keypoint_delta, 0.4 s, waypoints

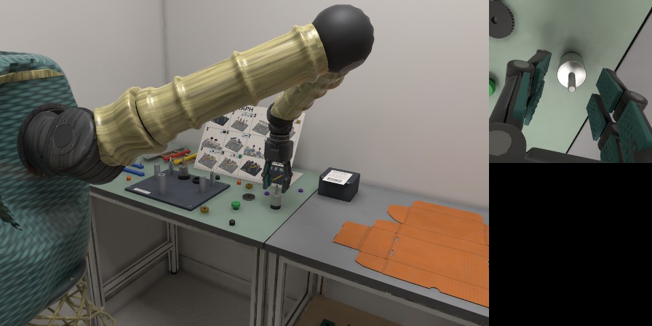R 118 476 1119, 0 100 0, 91 0 -41, 51. Base. Camera 563, 1 34 94, 100 -3 0

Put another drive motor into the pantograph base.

R502544499 B500500500
